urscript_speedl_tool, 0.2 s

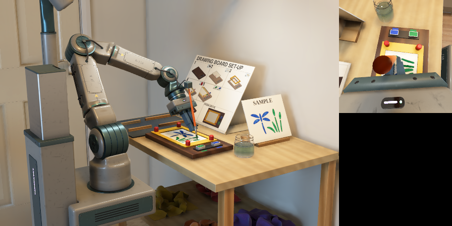R 83 563 1914, 43 81 -41, -69 1 -72, 6. Base. Camera 631, 0 25 97, 100 1 0

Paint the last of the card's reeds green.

speedl(in_tool([-0.009, 0.026, -0.009, 0.00, 0.00, 0.00]), a=5)
rq_move(255)
set_base([0.000, 0.000, 0.00])
